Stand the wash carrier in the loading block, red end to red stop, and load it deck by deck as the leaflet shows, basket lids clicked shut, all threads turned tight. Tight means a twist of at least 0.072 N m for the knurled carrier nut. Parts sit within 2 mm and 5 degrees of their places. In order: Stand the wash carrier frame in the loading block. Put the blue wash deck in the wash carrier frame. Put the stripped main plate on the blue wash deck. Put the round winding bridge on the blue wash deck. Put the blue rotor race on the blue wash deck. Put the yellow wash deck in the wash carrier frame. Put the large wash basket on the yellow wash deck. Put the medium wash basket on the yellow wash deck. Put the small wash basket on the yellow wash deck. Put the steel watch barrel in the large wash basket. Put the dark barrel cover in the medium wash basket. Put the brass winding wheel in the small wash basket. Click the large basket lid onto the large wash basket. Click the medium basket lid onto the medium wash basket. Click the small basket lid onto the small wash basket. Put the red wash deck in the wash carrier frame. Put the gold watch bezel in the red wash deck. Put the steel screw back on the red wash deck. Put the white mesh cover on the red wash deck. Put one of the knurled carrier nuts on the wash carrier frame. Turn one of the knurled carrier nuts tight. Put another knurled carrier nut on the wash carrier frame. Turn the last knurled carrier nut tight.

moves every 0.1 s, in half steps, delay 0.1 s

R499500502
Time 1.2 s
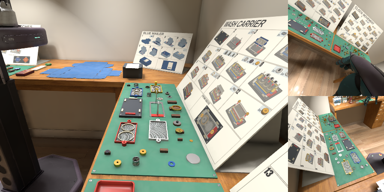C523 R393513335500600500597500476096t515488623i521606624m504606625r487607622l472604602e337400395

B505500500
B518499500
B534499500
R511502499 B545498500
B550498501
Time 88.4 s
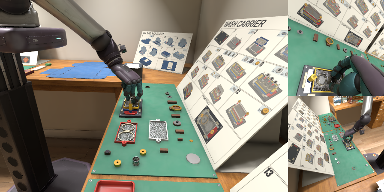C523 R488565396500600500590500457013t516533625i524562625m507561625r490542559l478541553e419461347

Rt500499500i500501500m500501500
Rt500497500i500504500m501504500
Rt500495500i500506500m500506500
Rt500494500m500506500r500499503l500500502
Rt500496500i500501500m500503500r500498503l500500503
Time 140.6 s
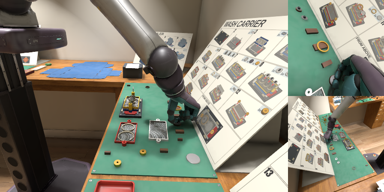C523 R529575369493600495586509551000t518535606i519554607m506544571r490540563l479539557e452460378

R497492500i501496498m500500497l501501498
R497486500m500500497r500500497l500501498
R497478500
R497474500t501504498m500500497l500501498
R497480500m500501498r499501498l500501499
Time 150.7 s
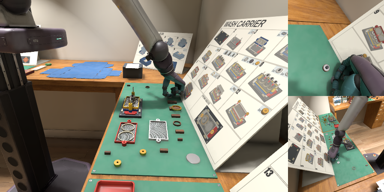C523 R531575426492600496586509551000t517534607i519553608m507543574r490540566l479539560e460451408

Rt501506498i501497498m500500497r500500497
R498492499t500504499m500500497r500500497l501501497
R498484499m500500497r500500497
R498476499m500500497
R496474499m500500497r500501498l500500498
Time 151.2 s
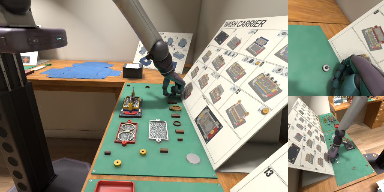C523 R531575426492600496586509551000t517537606i519554608m507544569r490540561l479540555e460450408

R496478499i500496498m500500497
hold
Rm500501498r499501498l500501499
R498498499
hold
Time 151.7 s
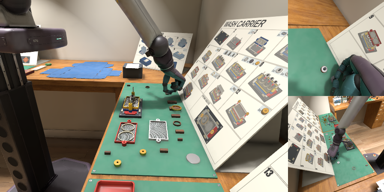C523 R531571426492600496586509551000t517536606i519554608m507544565r490541558l479540553e459447409

hold
R494486495
R486474489
R466460475
R444456461
R421458442500502500500
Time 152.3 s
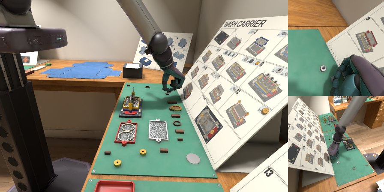C523 R529568424492600496586509551000t517536606i519554608m507545565r490541558l478541553e457444407

R404462428
R392470421500502500500
R387480420500502500500
R387490420e423476395
R392498424500502500500e421486401
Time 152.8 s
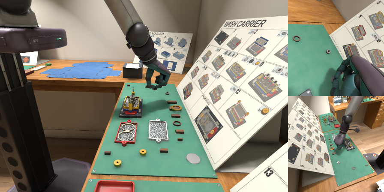C523 R510561410493600495586509550000t517536606i519554608m507545565r490541558l478541553e444433387

R404504431500502500500e428498411
R421512445
R446520462
R468524479
R485518490
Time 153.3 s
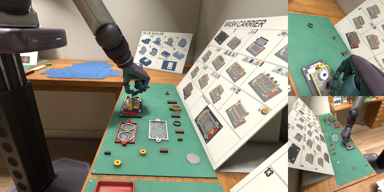C523 R491562396493600495587508548000t517536606i519554608m507545565r490541558l478541553e429433368

hold
R497502500
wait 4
R499500502
hold
hold
R499500502500502500500
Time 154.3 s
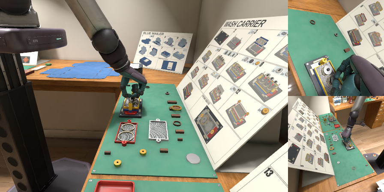C523 R489565395493600495587509548000t517536606i519554608m507545565r490541558l478541553e428435365

R497500503
R497502503
R499506502
R497508500
R498508499
